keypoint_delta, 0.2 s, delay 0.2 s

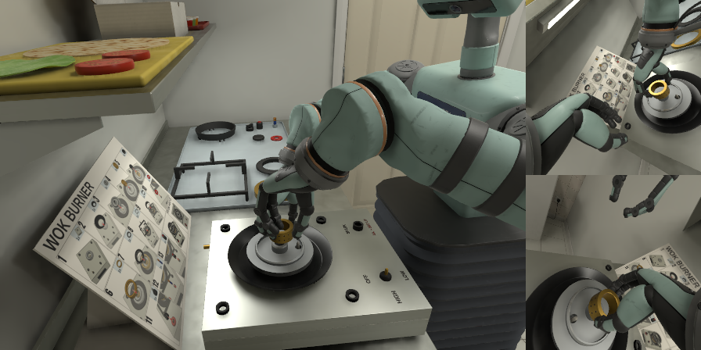R 17 377 501, 1 100 0, -76 0 -64, 40, tips 13 11 105, 20 64 106, 5 63 105. L 21 281 369, 1 100 0, 86 -1 -50, 17, tips 12 -24 104, 19 -54 106, 6 -54 105. Base. Camera 537, -2 47 88, 100 4 0

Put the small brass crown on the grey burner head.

R501500502488500491510500510t500515498i499492499m500492498 L500500500496500503504500498t500499500i500500500m500500500 B500500500
